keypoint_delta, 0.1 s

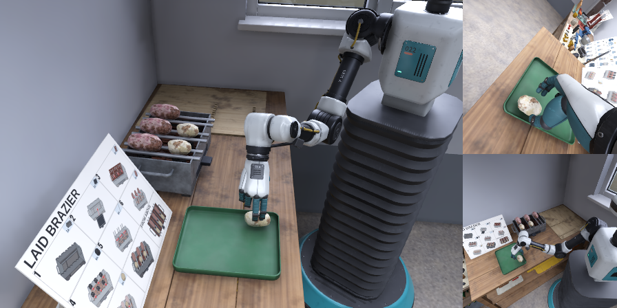R 98 684 743, 1 99 12, -9 12 -99, 52, tips 15 13 124, 24 80 125, 7 81 125, -10 40 66, -21 39 59. Base. Camera 1561, 2 57 82, 100 -3 0

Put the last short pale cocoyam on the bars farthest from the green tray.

R500524500499499505500500496t500499500i500502500r500500499l500500500 B500500500
